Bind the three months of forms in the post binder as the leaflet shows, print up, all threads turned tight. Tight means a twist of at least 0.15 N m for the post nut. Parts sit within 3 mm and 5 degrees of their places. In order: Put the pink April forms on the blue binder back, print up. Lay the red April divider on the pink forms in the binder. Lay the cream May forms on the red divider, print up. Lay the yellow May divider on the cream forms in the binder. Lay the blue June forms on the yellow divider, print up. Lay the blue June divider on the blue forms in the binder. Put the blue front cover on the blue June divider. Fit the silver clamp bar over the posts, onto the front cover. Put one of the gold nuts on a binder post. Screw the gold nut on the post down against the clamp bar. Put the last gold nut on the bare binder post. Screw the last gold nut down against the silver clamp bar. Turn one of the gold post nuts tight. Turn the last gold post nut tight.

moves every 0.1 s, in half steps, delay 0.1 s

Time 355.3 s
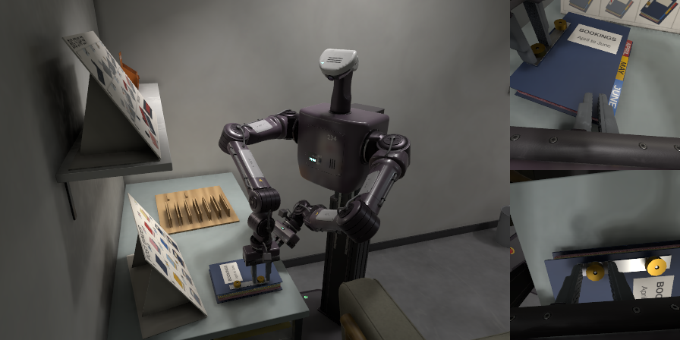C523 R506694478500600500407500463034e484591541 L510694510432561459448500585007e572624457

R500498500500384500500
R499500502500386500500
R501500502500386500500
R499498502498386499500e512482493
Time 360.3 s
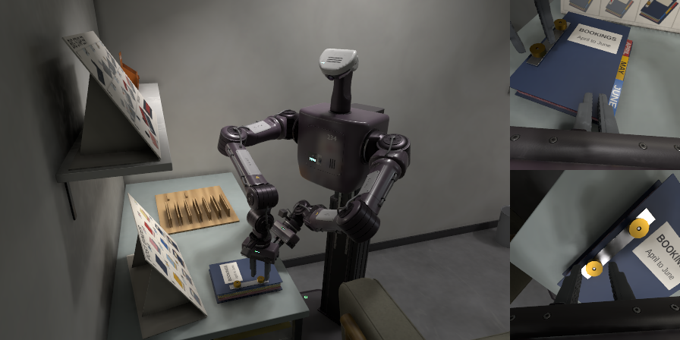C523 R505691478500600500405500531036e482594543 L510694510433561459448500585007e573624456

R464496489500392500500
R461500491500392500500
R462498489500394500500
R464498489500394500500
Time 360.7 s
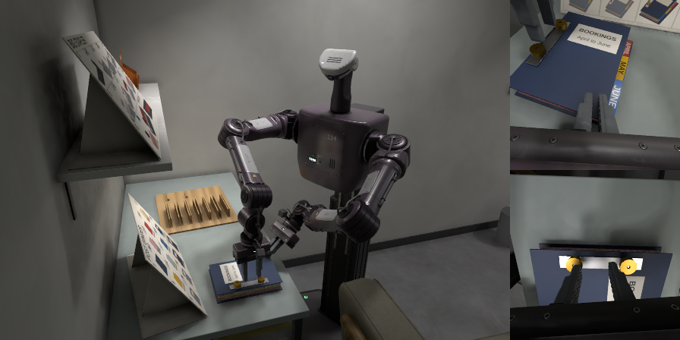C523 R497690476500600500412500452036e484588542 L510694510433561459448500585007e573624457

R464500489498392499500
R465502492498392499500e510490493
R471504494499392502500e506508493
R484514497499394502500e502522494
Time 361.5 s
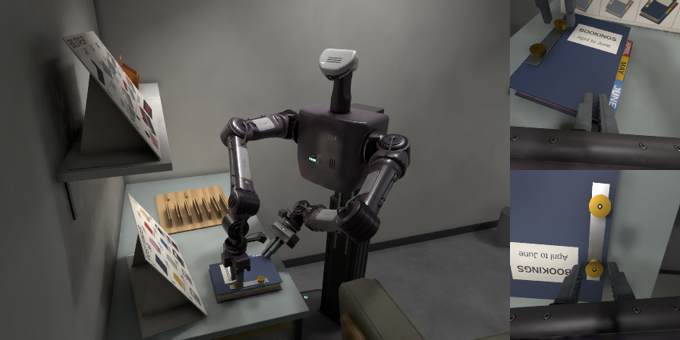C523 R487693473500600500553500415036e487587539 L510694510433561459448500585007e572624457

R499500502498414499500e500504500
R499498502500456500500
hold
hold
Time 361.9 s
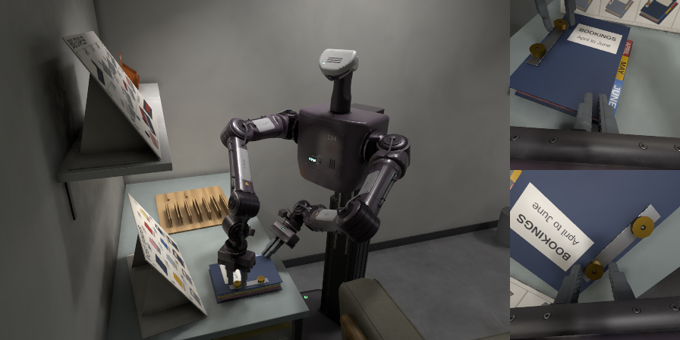C523 R487694473500600500591500460036e487588539 L510694510433561459448500585007e572624457

hold
R501498504
R500500506500500500464
R501500504
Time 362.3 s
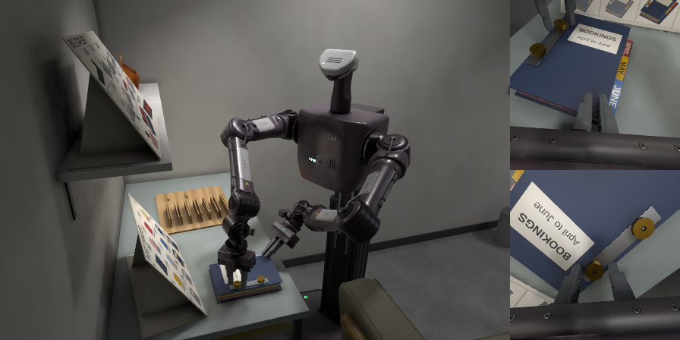C523 R487694473500600500592500460036e487588539 L510694510433561459448500585007e573624456

hold
hold
hold
hold
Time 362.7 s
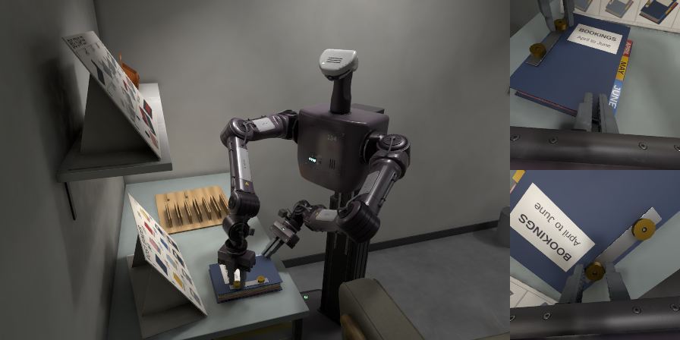C523 R487694473500600500592500460023e486588539 L510694510433561459448500585007e573624456

hold
hold
R501498502500508500500
R501498502500546500500
R501498502500586500500
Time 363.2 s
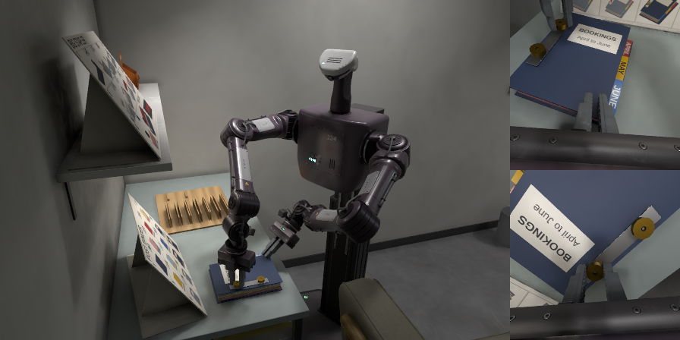C523 R487694473500600500589500454022e486588539 L510694510433561459448500585007e573624456

R501498502500604500500
R501498502500606500500
R501498502500608500500
R501498502500608500500
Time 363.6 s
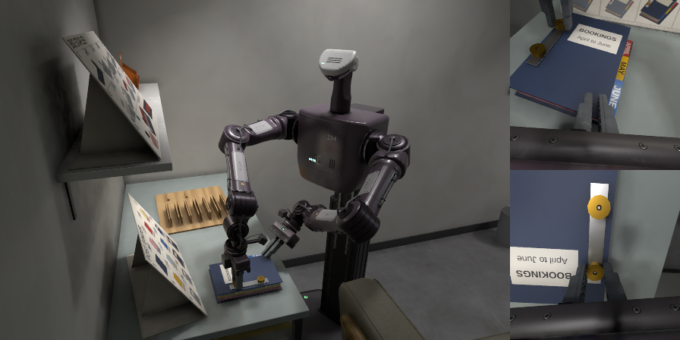C523 R487694473500600500532500405022e484594541 L510694510433561459448500585007e572624456

R501498502500608500500
R501498502500608500500e502514501
R501498504500608500500e502502499
R501498504500608500500e502500499
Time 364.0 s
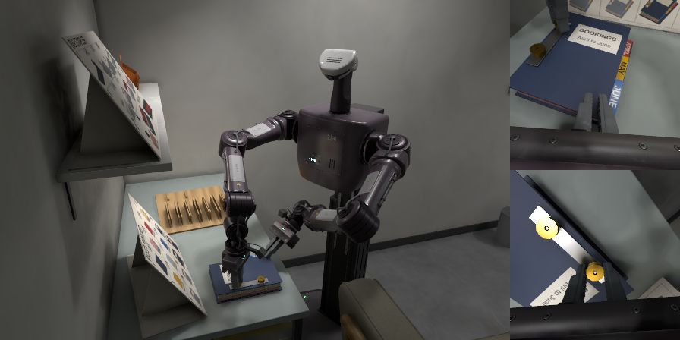C523 R487695473500600500453500412023e483599542 L510694510433561459448500585007e572624457

R501498504500610500500e502502499
R501498504500610500500e503506497
R503498503501608498500e504506495
R503500503501608498500e505500491
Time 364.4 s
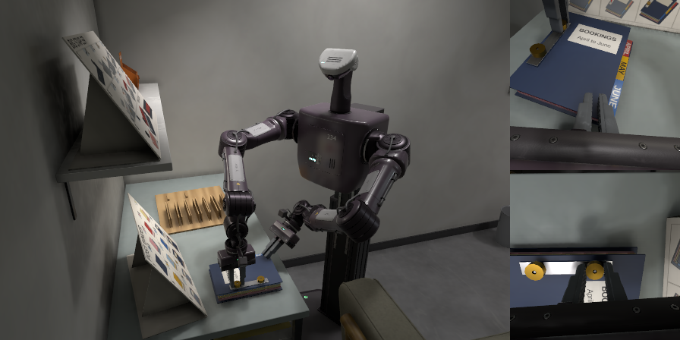C523 R486694473500600500403500475023e482599543 L510694510433561459448500585007e572624457

R502500501500608500500e506500495
R502498501500608500500e504502495
R501498502500608500500
R501498502500600500500
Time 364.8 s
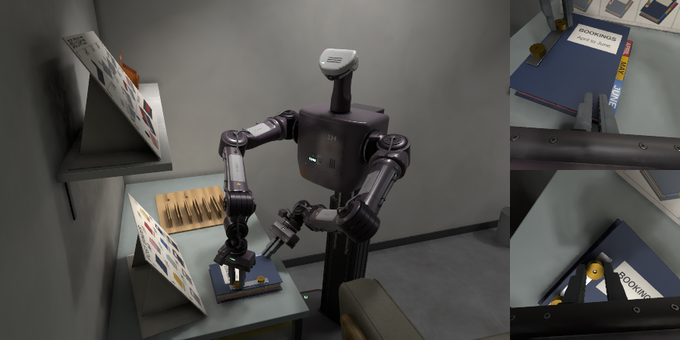C523 R487694473500600500415500553024e482599542 L510694510433561459448500585007e572624457

R501500502500562500500
R499500502500522500500
hold
hold
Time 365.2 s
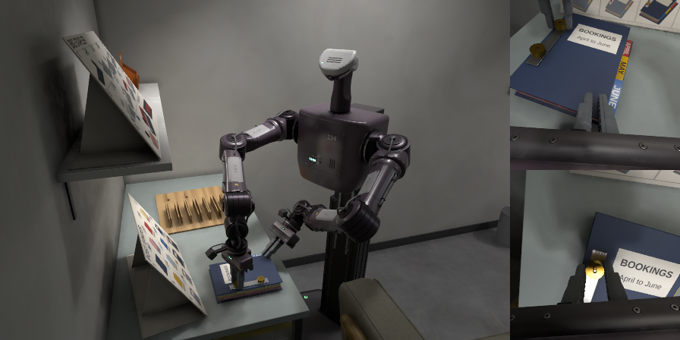C523 R487694473500600500441500580024e482602543 L510694510433561459448500585007e572624457

R499500502500500500512
hold
hold
hold
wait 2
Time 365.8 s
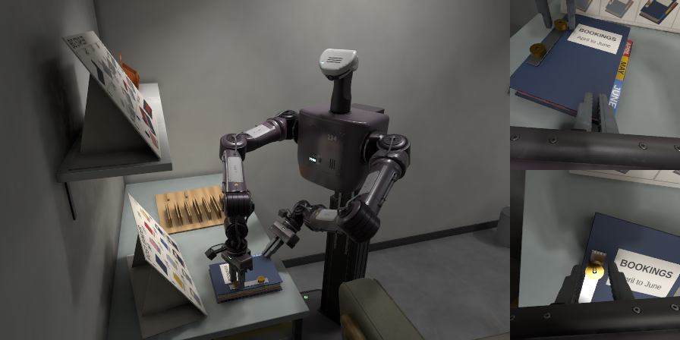C523 R487694473500600500441500581036e482602543 L510694510433561459448500585007e573624457

R502492501500478500500e505486497
R502482501500436500500e504472493
R507476504500406500500e502464494
R515478506500398500500
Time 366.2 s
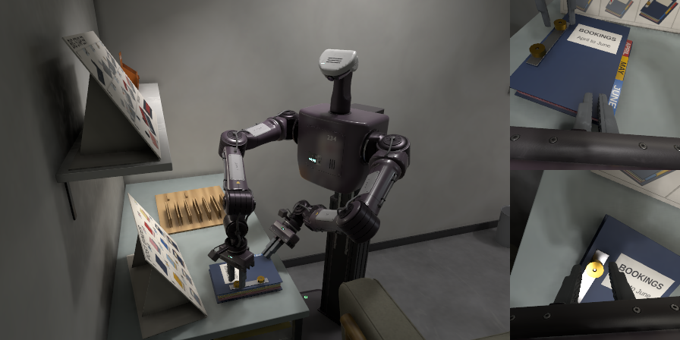C523 R487692473500600500418500558036e482599542 L510694510433561459448500585007e572624456

R522484509500398500500
R532492511500398500500
R538498513500396500500e508472494
R540500514500396500500e510470493
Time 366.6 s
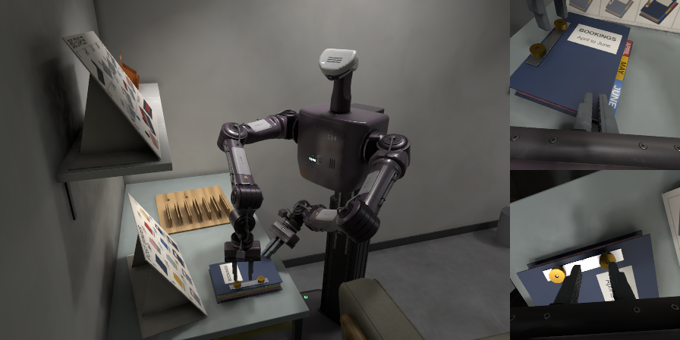C523 R492690475500600500401500484036e482592543 L510694510433561459448500585007e572624457

R540498512500398500500e513472491
R540498514501398498500e512472493
R536500512500398500500e515470492
R536502512500398500500e517472490
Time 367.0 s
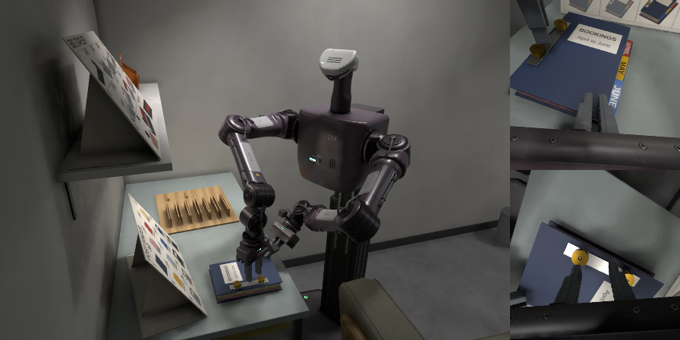C523 R501690477500600500442500418036e484585541 L510694510433561459448500585007e572624457

R530506511500398500500e523476486
R517514507500398500500
R505520504500396500500e514502487
R501518502500396500500e502516494
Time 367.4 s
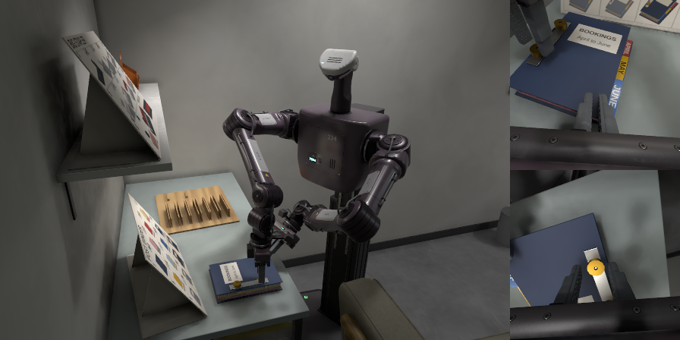C523 R506692479500600500517500401036e489579539 L510694510433561459448500585007e573624457

R500512500500398500500e499514498
R500504500498398499500e498508499
R501500502498420499500e498508499
R501498502500462500500
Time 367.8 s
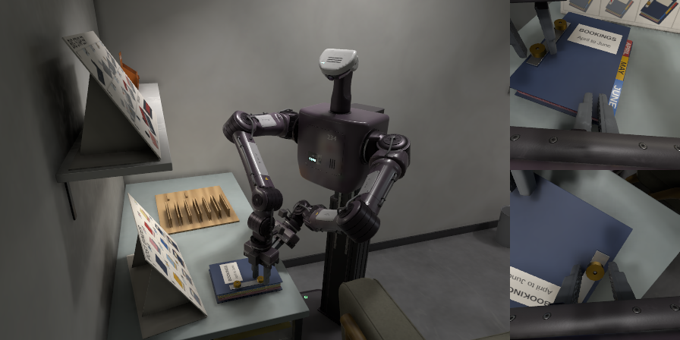C523 R506694479500600500580500440036e489581538 L510694510433561459448500585007e572624457

hold
hold
R499500502
hold
hold
R499500502
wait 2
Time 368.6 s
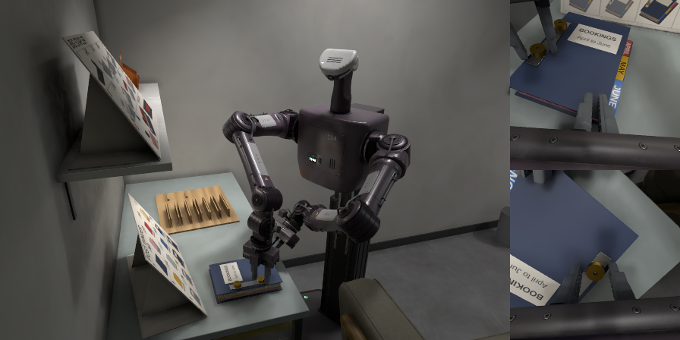C523 R506695479500600500585500447036e489582538 L510694510433561459448500585007e573624457

hold
R499500502500500500464
R500500500
hold
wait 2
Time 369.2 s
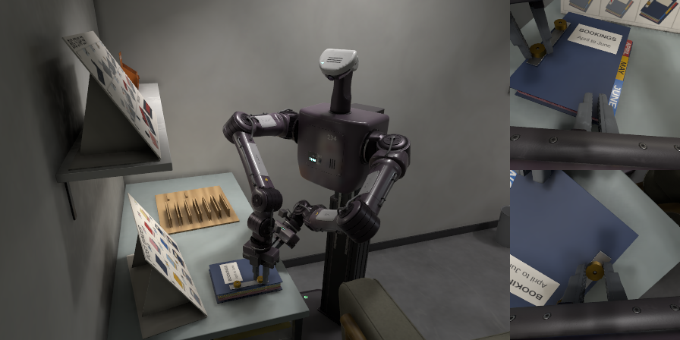C523 R506695478500600500585500448023e489582538 L510694510433561459448500585007e573624457

hold
R499498502500524500500
R501498502500568500500
R501498502500600500500
R499498502500608500500
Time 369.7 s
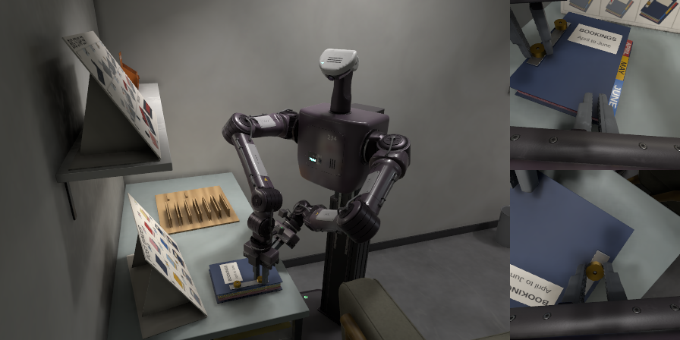C523 R506695479500600500571500429024e487584539 L510694510433561459448500585007e573624457

R499500502500608500500
R499500502500608500500
R499500502500608500500e490528505
R499500502500610500500
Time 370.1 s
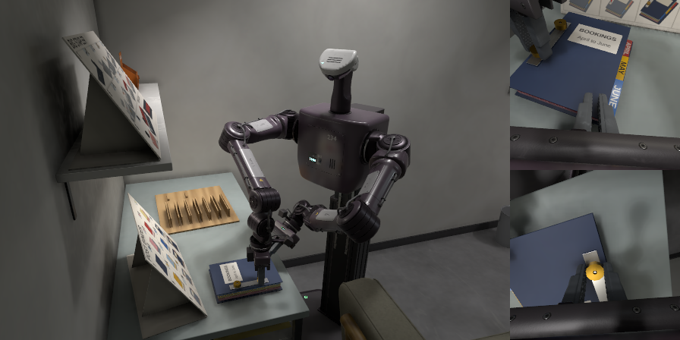C523 R506695478500600500497500400023e484592541 L510694510433561459448500585007e573624457

R501500502500610500500
R501500502500608500500e496524505
R501500502500610500500e501512498
R501500502500610500500e502498499
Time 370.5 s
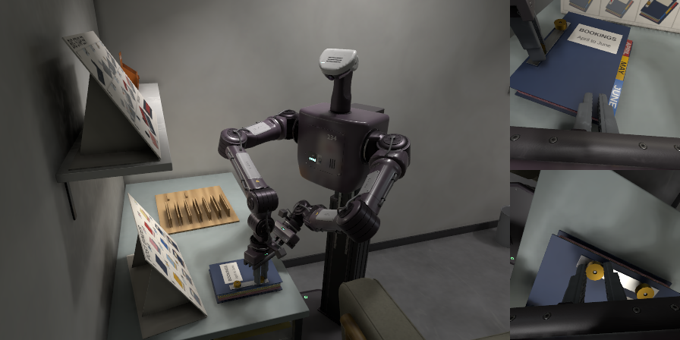C523 R506695479500600500425500433024e482597543 L510694510433561459448500585007e572624457

R502500501500610500500e503504497
R500498500500608500500e503500497
R499498502500608500500
R499498502500608500500
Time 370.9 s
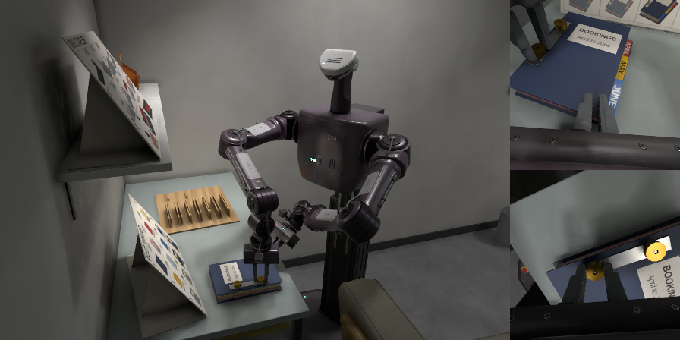C523 R506695479500600500400500510024e482598542 L510694510433561459448500585007e573624456

R499500502500584500500e498522506
R499500502500542500500
hold
hold
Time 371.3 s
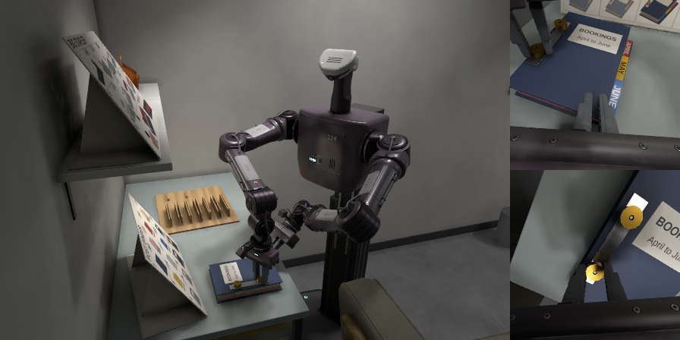C523 R506695478500600500423500564023e482601543 L510694510433561459448500585007e573624456

R501500502500520500500
R501500502500542500500
R501500502500550500500
R502500501498548499500e500538506
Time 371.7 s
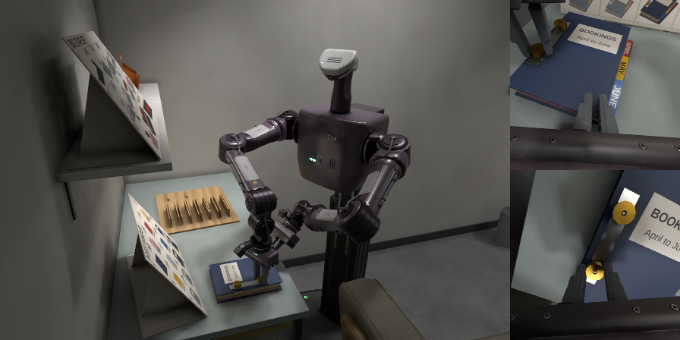C523 R506695479500600500433500575024e482603544 L510694510433561459448500585007e573624456

R501500502500532500500e502546509
hold
R499500502
hold
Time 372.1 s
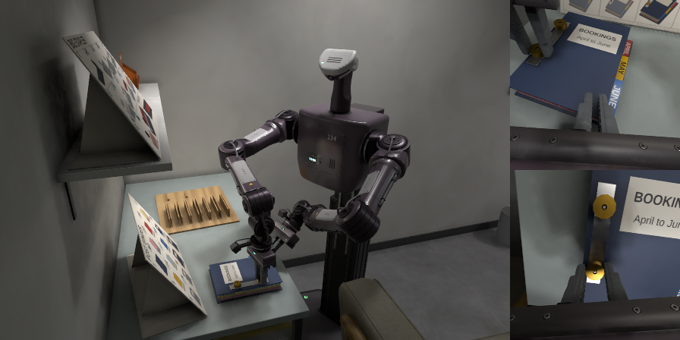C523 R506695479500600500453500588024e482609545 L510694510433561459448500585007e573624457

R499500502500500500520
hold
hold
hold
hold
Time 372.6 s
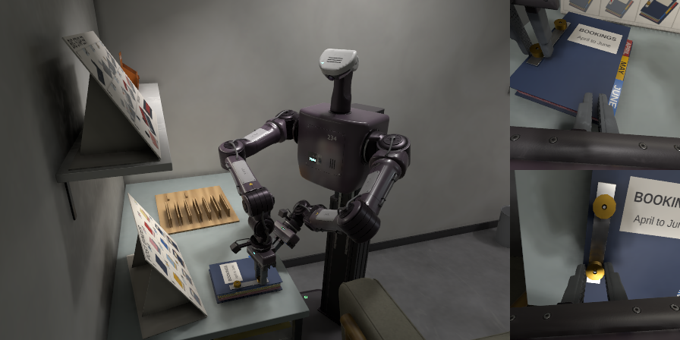C523 R506695479500600500453500588027e482609545 L510694510433561459448500585007e573624456

hold
hold
R501492502
R499486502
R491472504499496498500e490480507 L502498501
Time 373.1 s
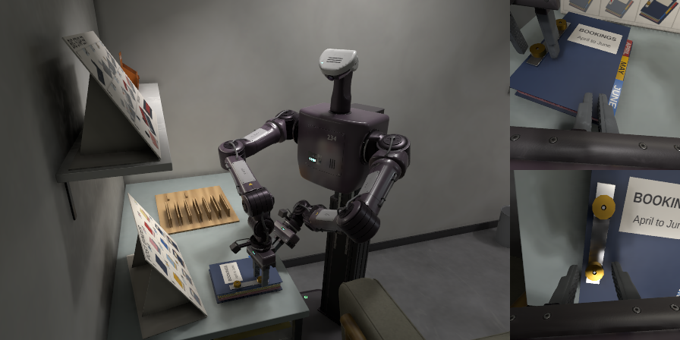C523 R506694479500600500453500588044e481609545 L510694510433561459448500585007e573624456

R480458505495490494500e480460513 L502488501501500498537
R462458510495482490500e469444527 L504470495
R446468515492474485500e463444541 L512456489
R435482517490470483500e464462544 L517448476
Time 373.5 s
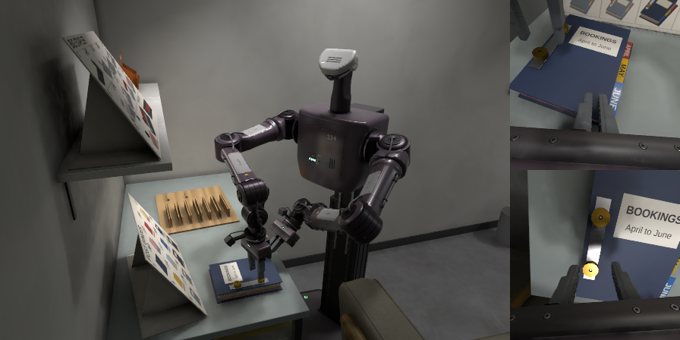C523 R501687479504600498446504584044e477601549 L510692509433562459448500585011e575624455

R435492517490470483500e474480540 L521446464
R436498521492470483500e480494534 L524448459
R438494526492470485500e482494532 L524446461
R454476543493472494500e482482541 L522456469
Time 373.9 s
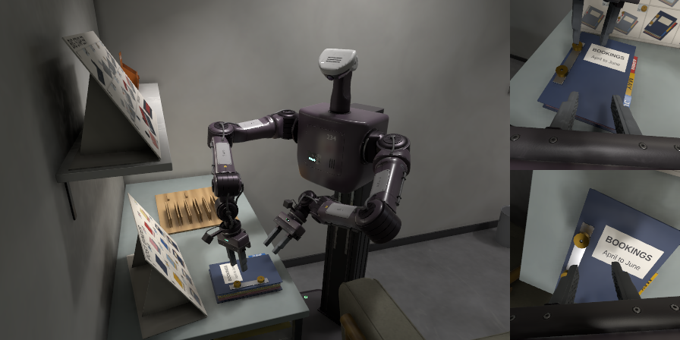C523 R486685483518598494430517569044e470595559 L514680502433562459448500585044e585618447

R476452560496474505500 L517468478
R506438566502484515500e485450546 L511482491
R531432565506498523500e494436536 L504492499
R543434560507502525500e507422521
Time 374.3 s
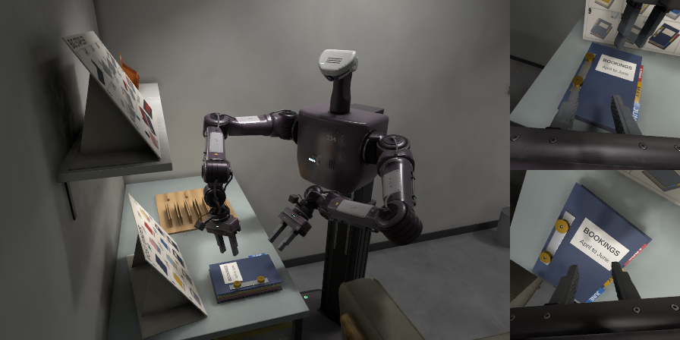C523 R481676494517598495418518555044e465588570 L517673497433562459448500585044e594616443

R543438554506502523500e518414511
R530452542506500516500e517434507
R516468530504498507500e511466505
R508484517503496503500
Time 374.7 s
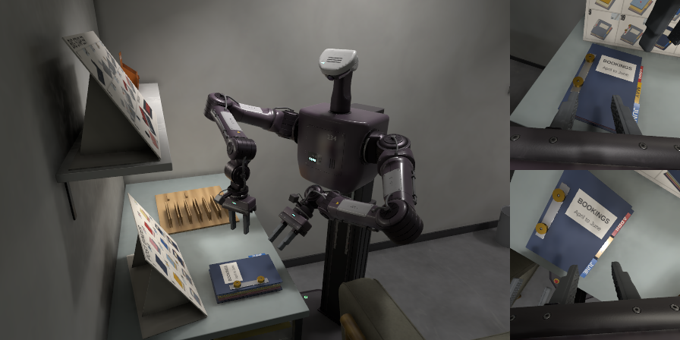C523 R489663506501600498417502556044e468571575 L517673497433562459448500585044e594616443

R502494507502498501500
hold
hold
hold
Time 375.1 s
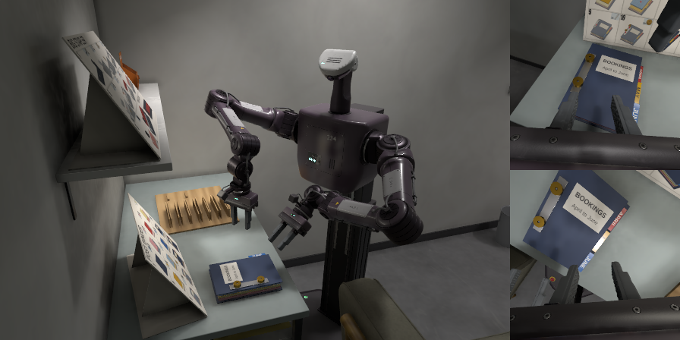C523 R489661508500600500416500555044e468569575 L517673497433562459448500585044e594617443

hold
hold
R504498501 L501500502
hold
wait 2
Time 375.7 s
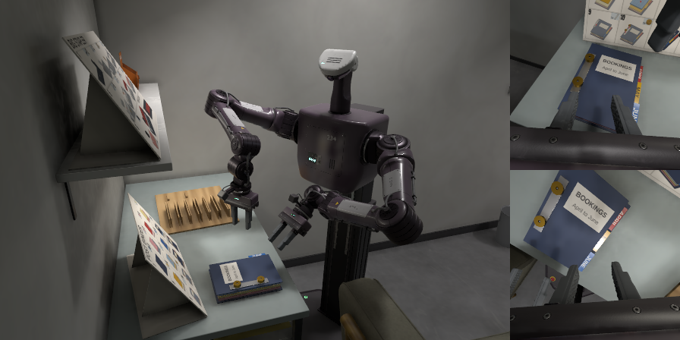C523 R490661508500600500416500555044e468569575 L517673497433562459448500585044e594617443

hold
hold
hold
hold
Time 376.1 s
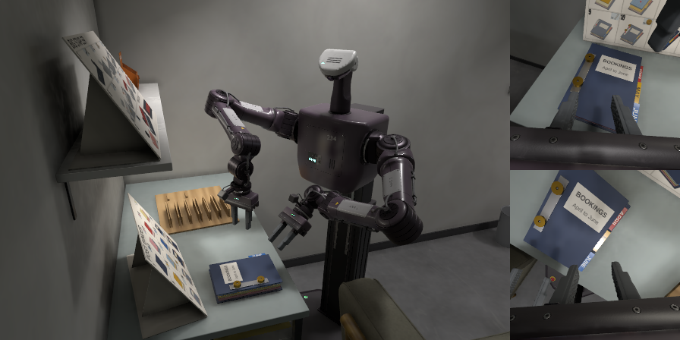C523 R490661508500600500416500555044e468569575 L517673497433562459448500585044e594617443

hold
hold
hold
hold
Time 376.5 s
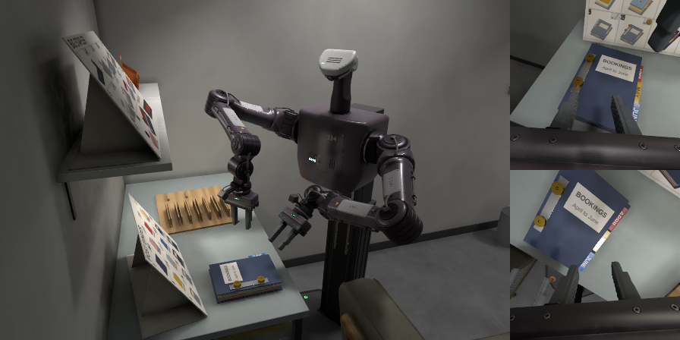C523 R490661508500600500416500555044e468569575 L517673497433562459448500585044e594617443

done
